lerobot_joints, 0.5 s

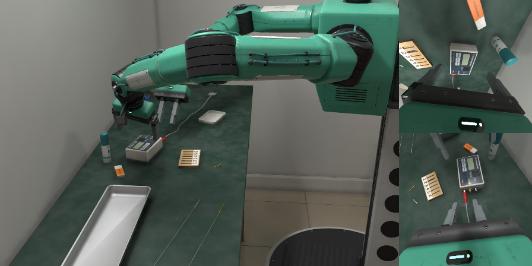R joints 86 16 -101 85 -76 41 -27, 616 120 74, 3 64 -77, 100 -5 0, 35. L joints 108 50 -124 93 119 -50 113, 651 267 98, 13 -39 -91, 98 -6 16, 110. Torso joints 588. Camera 88 1425 675, 27 -86 -42, -96 -29 -3
{"right_j1.pos": 86.0, "right_j2.pos": 16.5, "right_j3.pos": -100.9, "right_j4.pos": 85.1, "right_j5.pos": -76.0, "right_j6.pos": 40.6, "right_j7.pos": -26.9, "right_grip.pos": 32, "left_j1.pos": 107.6, "left_j2.pos": 49.6, "left_j3.pos": -124.3, "left_j4.pos": 92.7, "left_j5.pos": 118.6, "left_j6.pos": -49.9, "left_j7.pos": 113.0, "left_grip.pos": 100, "t1.pos": 587.9}

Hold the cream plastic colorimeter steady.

{"right_j1.pos": 85.8, "right_j2.pos": 16.3, "right_j3.pos": -101.1, "right_j4.pos": 85.2, "right_j5.pos": -76.5, "right_j6.pos": 39.6, "right_j7.pos": -25.5, "right_grip.pos": 32, "left_j1.pos": 107.2, "left_j2.pos": 49.4, "left_j3.pos": -124.2, "left_j4.pos": 92.5, "left_j5.pos": 118.5, "left_j6.pos": -49.5, "left_j7.pos": 113.1, "left_grip.pos": 100, "t1.pos": 587.9}
